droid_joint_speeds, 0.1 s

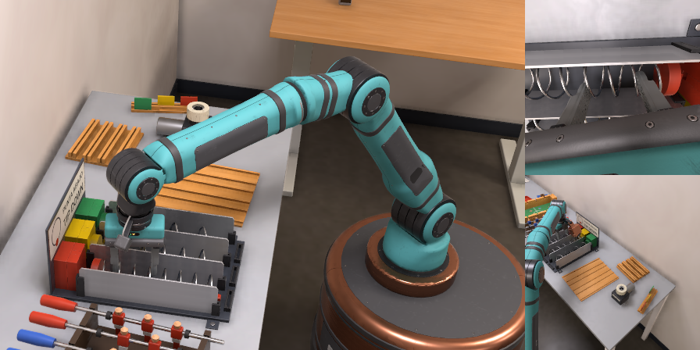R joints -55 32 66 0 82 123, 576 745 866, 0 0 -100, 93 38 0, 64. Base. Camera 51 1907 2013, 20 -79 -58, -95 -30 9

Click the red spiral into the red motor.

[0.02, 0.03, -0.02, 0.00, -0.01, -0.02, 0.53, 0.000, 0.000, 0.00]
